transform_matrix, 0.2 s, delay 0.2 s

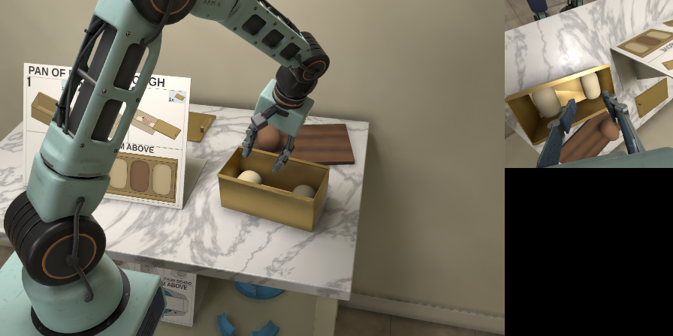R 471 -190 1018, 15 32 -94, 17 92 34, 60. Base. Camera -364 -389 1684, 75 20 -63, 23 -97 -3
matrix: -0.975 0.167 0.149 0.471 0.207 0.925 0.319 -0.190 -0.085 0.341 -0.936 1.018; gripper: 0.060
base: 0.000 0.000 0.000

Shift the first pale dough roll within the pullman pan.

matrix: -0.976 0.165 0.145 0.473 0.207 0.913 0.351 -0.184 -0.075 0.373 -0.925 1.018
